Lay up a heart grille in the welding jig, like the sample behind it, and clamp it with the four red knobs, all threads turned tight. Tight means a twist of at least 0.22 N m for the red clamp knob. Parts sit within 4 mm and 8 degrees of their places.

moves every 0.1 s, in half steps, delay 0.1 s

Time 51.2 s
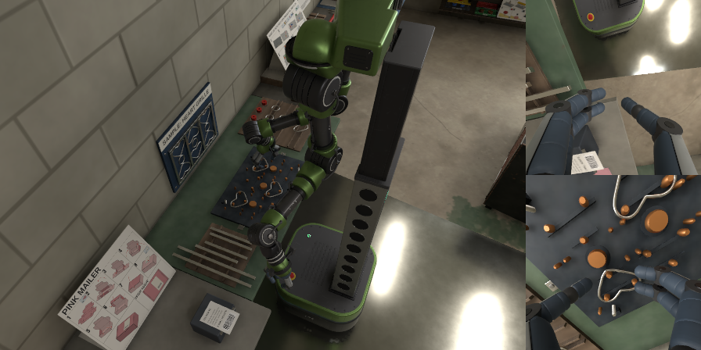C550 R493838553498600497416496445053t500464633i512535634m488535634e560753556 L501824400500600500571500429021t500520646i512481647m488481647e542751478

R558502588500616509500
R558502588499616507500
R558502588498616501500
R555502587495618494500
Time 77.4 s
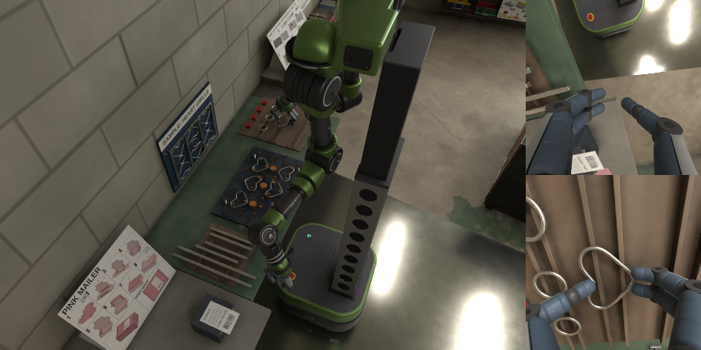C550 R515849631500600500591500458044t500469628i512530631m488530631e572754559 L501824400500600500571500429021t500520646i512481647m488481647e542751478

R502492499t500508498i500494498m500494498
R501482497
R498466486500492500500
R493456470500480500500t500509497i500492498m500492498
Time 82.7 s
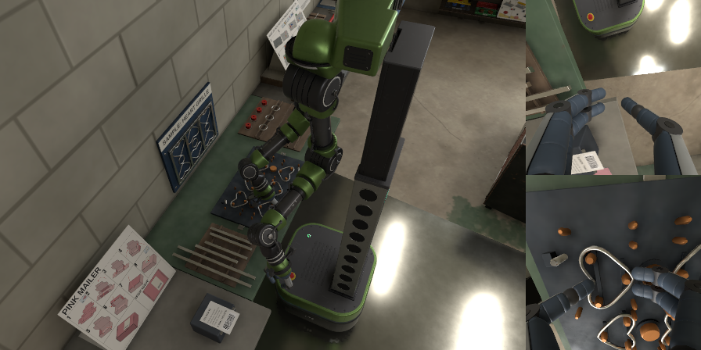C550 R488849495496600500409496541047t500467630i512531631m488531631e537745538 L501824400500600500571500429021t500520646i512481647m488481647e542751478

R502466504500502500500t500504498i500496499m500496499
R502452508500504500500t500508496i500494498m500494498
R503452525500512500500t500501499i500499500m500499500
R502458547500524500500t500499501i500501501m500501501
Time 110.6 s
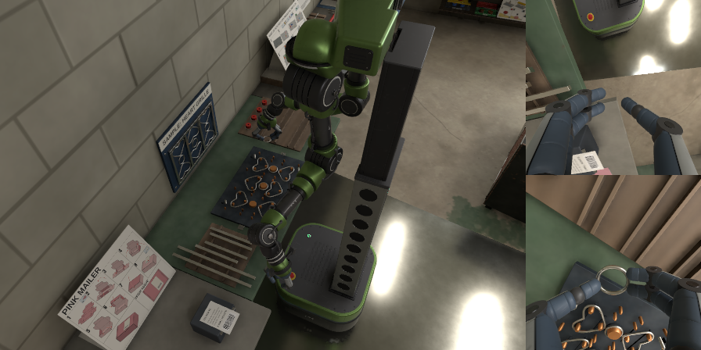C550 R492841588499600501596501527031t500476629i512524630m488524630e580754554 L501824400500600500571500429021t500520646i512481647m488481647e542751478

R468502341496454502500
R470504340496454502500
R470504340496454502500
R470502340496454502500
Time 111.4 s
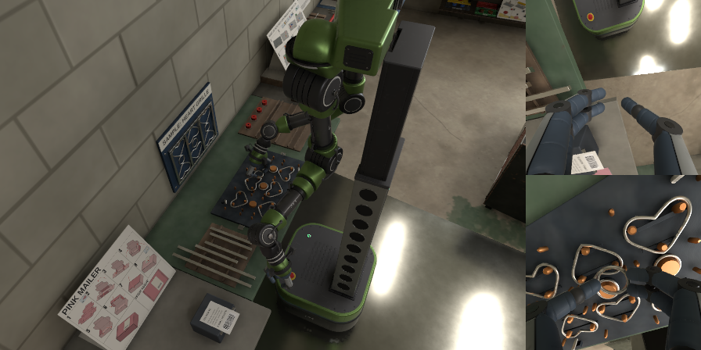C550 R482841532498600499567502574031t500476629i512524630m488524630e575754558 L501824400500600500571500429021t500520646i512481647m488481647e542751478

R473504360496460500500
R479512387497468499500
R483522415497476499500
R488528450498486501500
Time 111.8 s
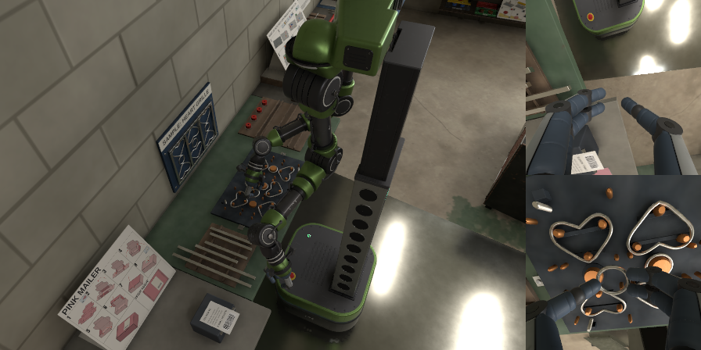C550 R478841508498600497548503588031t500476629i512524630m488524630e562754554 L501824400500600500571500429021t500520646i512481647m488481647e542751478

R494528477
R498520492
hold
hold
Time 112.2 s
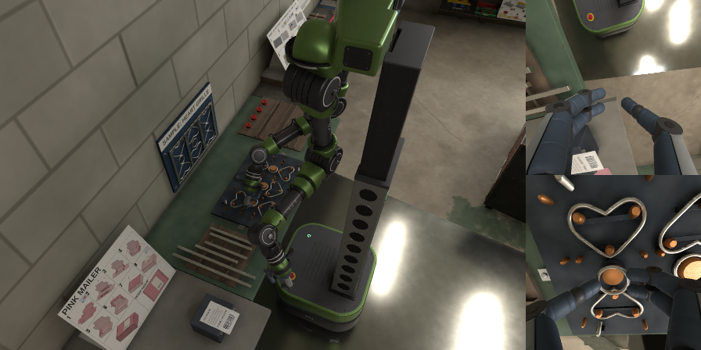C550 R476846501498600497542504591031t500476629i512524630m488524630e555752551 L501824400500600500571500429021t500520646i512481647m488481647e542751478

hold
R500502500
R498504501498500501500
R498508501
R498512501
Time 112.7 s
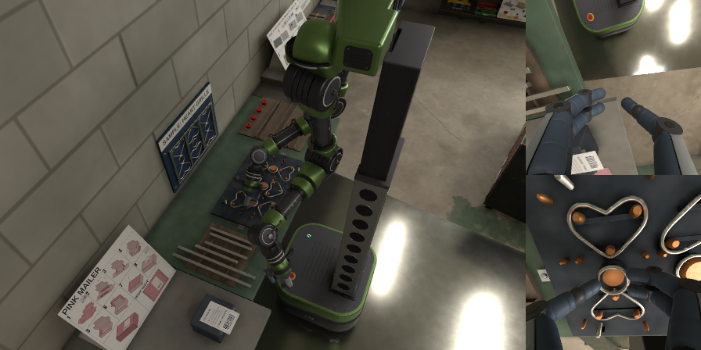C550 R476846501498600496542504591031t500476629i512524630m488524630e555752551 L501824400500600500571500429021t500520646i512481647m488481647e542751478

R500514500
R500516500
R500512500
R502510499
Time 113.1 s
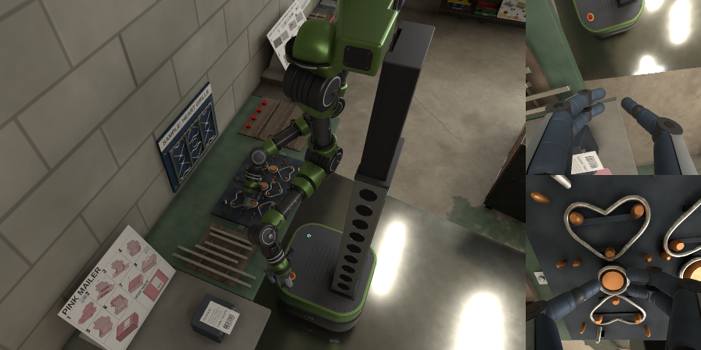C550 R476848501498600496542505591031t500476629i512524630m488524630e554752550 L501824400500600500571500429021t500520646i512481647m488481647e542751478

R503508501
hold
R500504500
hold
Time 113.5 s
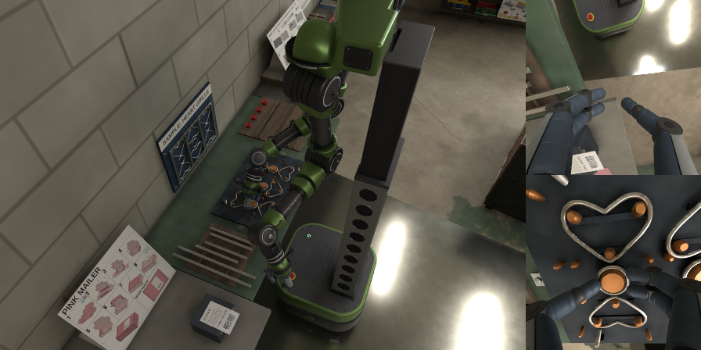C550 R476849501498600496542505591031t500476629i512524630m488524630e553752550 L501824400500600500571500429021t500520646i512481647m488481647e542751478

hold
hold
Rt500507497i500495499m500494498 L491504504500504500500
R501500502t500499500i500499500m500499500 L477506508500512500500
R501498502t500498500i500501500m500501500 L453510517501524502500
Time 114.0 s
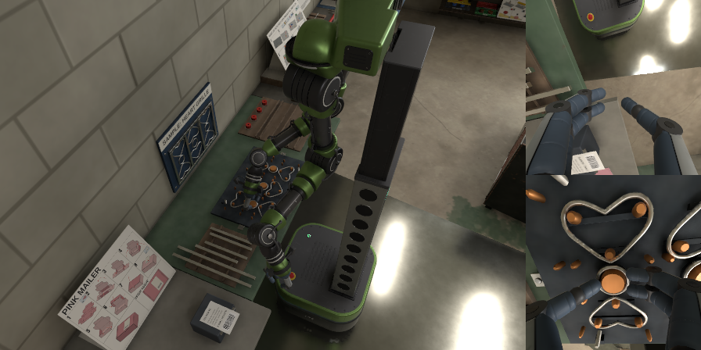C550 R476850501498600496542505591031t500476629i512524631m488524630e553752550 L500824401500600500570500428021t500520646i512481647m488481647e542751478

R500496500t500497500i500503500m500503500 L428516526503534501500
R500490500t500497500i500504500m500504500 L400520537503548503500
R502482499t500499500i500502500m500502500 L379524543503558503500
R501466502t500497500i500503500m500503500 L366526549503564503500
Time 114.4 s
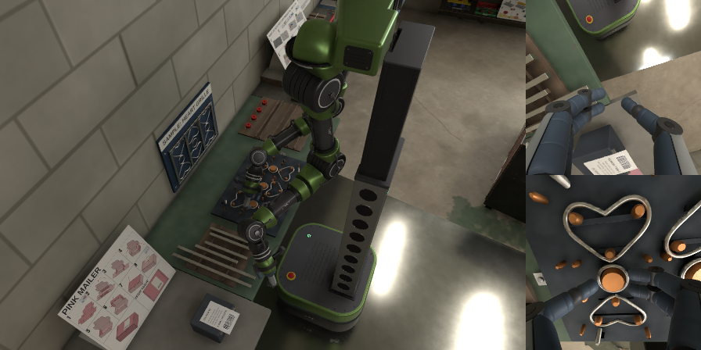C550 R476848501498600496542505591037t500473629i512527631m488527631e554752550 L487827406500600501552501415021t500520646i512481647m488481647e543751473

R500450509501502502500 L362528550505566502500
R499442527500508500500 L361528551506566504500
R499446551500514500500 L359526552506568504500
R495460584502522499500 L359526552505568502500
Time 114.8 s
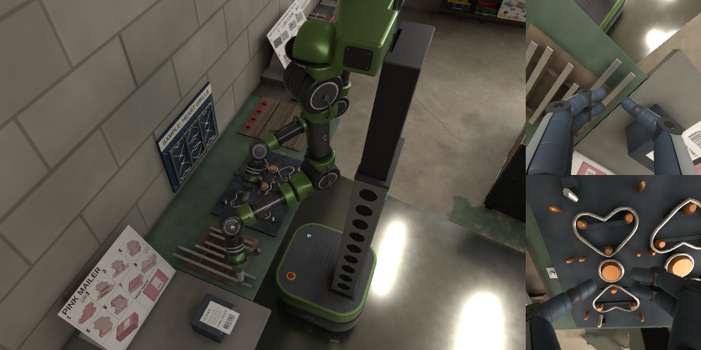C550 R476839504497600496544505589041t500470629i512529631m488529631e558753552 L463832414500600504515504401021t500520646i512481647m488481647e538753464

R494478611504530498500 L361526551505566502500
R493492633504536498500 L370524547505562502500
R493498647503540497500 L384522540504556500500
R491500652503540497500 L411516532503544501500
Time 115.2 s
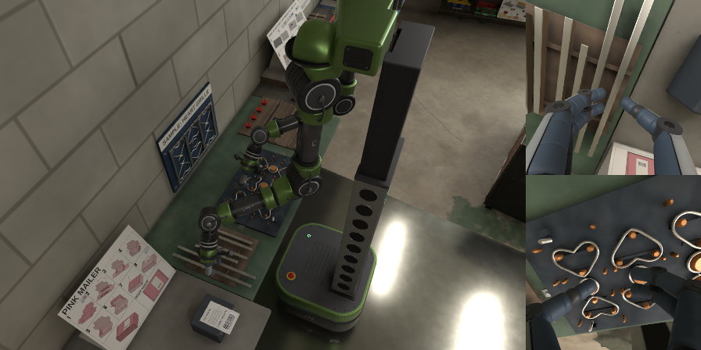C550 R474835523498600497560504580042t500470629i512529631m488529631e566754556 L439836423502600506476507403021t500520646i512481647m488481647e524754458

R492502654505542496500 L438514522503530501500
R492504654505542497500 L465512514503518501500
R493504653505542497500 L483512506
R492502654504542498500 L496510502
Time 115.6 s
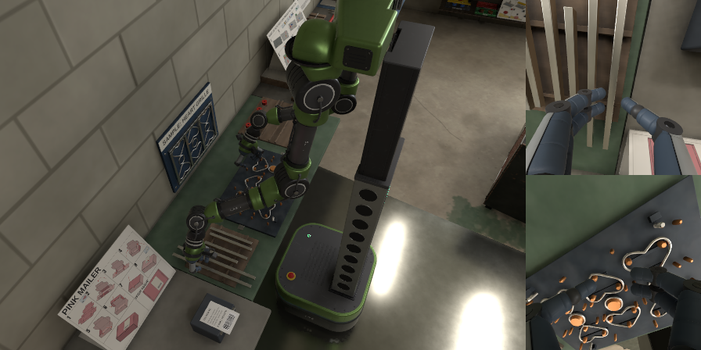C550 R473835550499600499578501562042t500470629i512529631m488529631e569754558 L428838427504600507459508409021t500520646i512481647m488481647e514754456

R492502655503542497500
R492502655505542496500 L502502499
R492504655505542496500
R490502654505542496500
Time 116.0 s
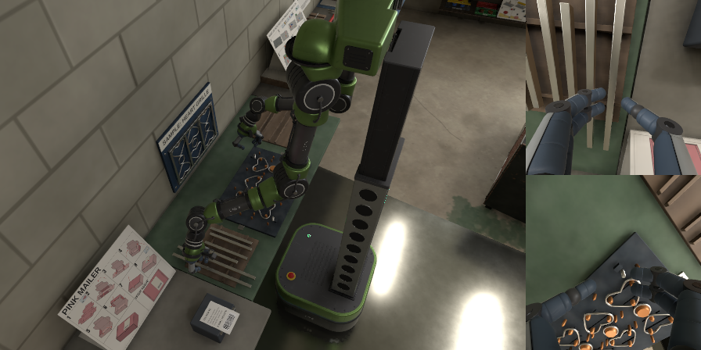C550 R471835577501600500591499541042t500470629i512529631m488529631e566754560 L428839427504600508458508409021t500520646i512481647m488481647e513753455

R490502654503542497500
R490502654503540497500
R490502650502540495500
R492502636502536495500
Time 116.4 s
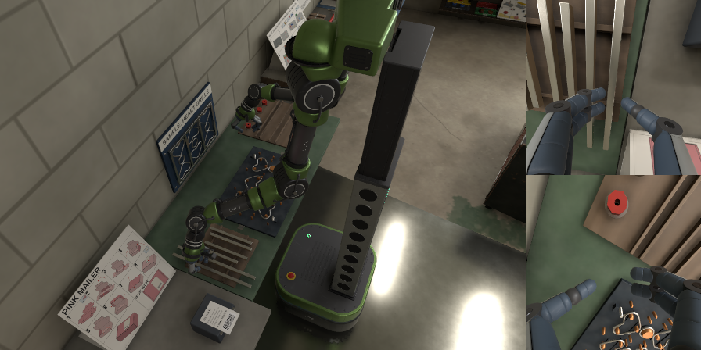C550 R470835604504600500599496517042t500470629i512529631m488529631e558753566 L428839427504600508458508409021t500520646i512481647m488481647e513753455

R494502615503532497500
R496502583502522499500
R498500554502514499500 L502502499
R500500529502508499500
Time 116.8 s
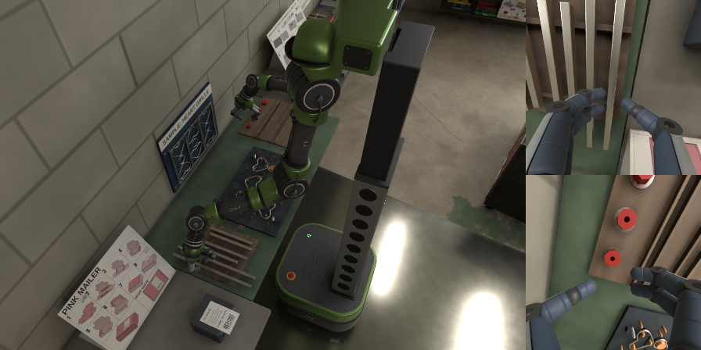C550 R468836623506600499600494499042t500470629i512529631m488529631e549750575 L428839427504600507458508409021t500520646i512481647m488481647e513753455

hold
hold
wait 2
L503502503
L505502506
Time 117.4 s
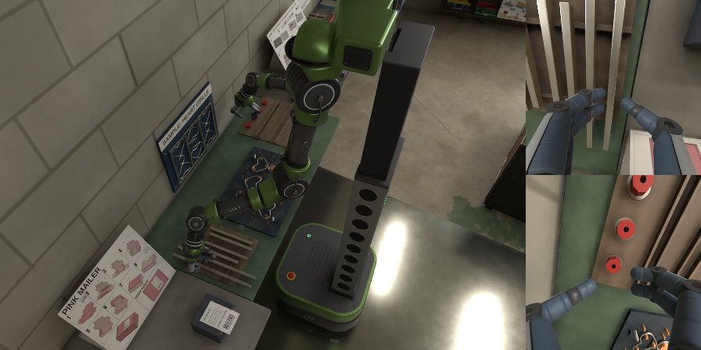C550 R468836626506600500600494497042t500470629i512529631m488529631e547749577 L428839427504600507458508409021t500520646i512481647m488481647e513753455

L506508508
L505516506
L506524504
L503528501
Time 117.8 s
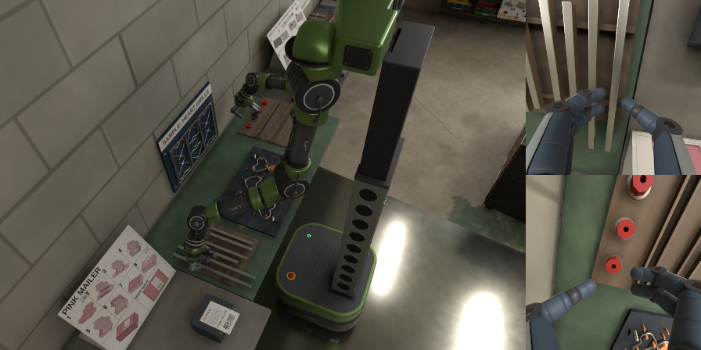C550 R468836626506600500600494497042t500470629i512529631m488529631e547749577 L429840428504600507458508409021t500520646i512481647m488481647e513753456

L502528499
L500524500t500496500i500505500m500505500
L500516500t500495500
L502510499t500495500i500505500m500505500
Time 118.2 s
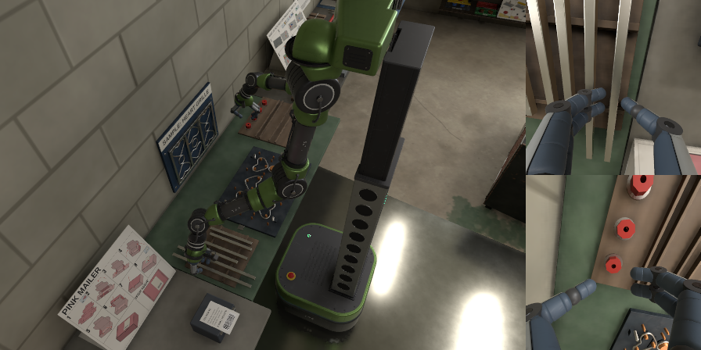C550 R468836626506600500600494497042t500470629i512529631m488529631e547749577 L429845428504600508458508409020t500519646i512482647m488482647e512753455

Lt500495500i500506500m500506500
Lt500495500i500506500m500506500
L502502499t500499500i500506500m500506500
Lt500494498i500504498m500505498
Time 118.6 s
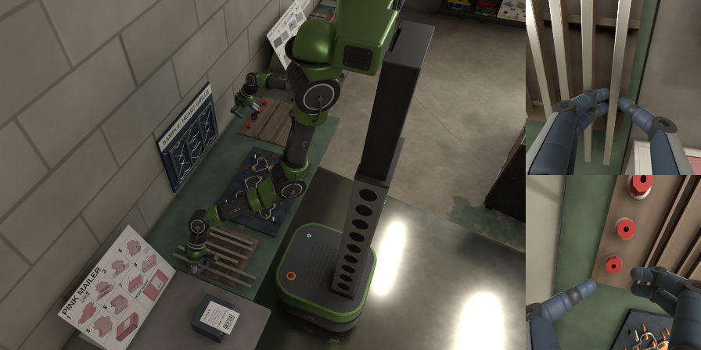C550 R468836626506600500600494497042t500470629i512529631m488529631e547749577 L429846428503600508458508409009t500514646i512487647m488487647e511753455

Lt500483492i500512494m500512494
Lt500474485i500518490m500518490
Lt500472483i500521489m500521489
Lt500473484
